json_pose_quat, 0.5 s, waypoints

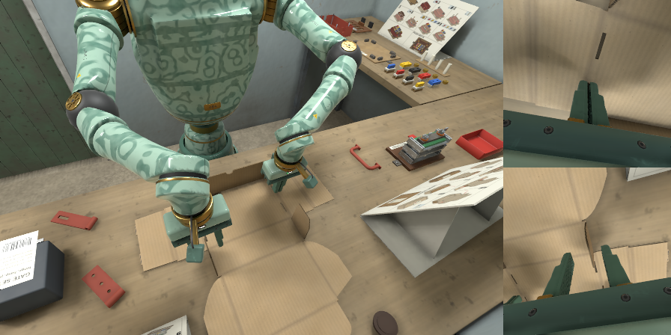R 636 -168 110, 8 8 -99, -1 -100 -8, 40. L 506 78 31, -9 -1 -100, 2 -100 1, 2. Base. Camera 880 -206 624, -59 31 -74, 40 91 6
{"right": {"position": [0.636, -0.168, 0.110], "rotation": [0.042, -0.998, 0.004, -0.039], "gripper": 0.040}, "left": {"position": [0.506, 0.078, 0.031], "rotation": [0.006, 0.999, 0.010, -0.045], "gripper": 0.002}, "base": [0.000, 0.000, 0.000]}

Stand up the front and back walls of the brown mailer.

{"right": {"position": [0.638, -0.168, 0.070], "rotation": [0.042, -0.998, 0.000, -0.043], "gripper": 0.000}, "left": {"position": [0.503, 0.078, 0.022], "rotation": [0.009, 0.999, 0.008, -0.038], "gripper": 0.000}}
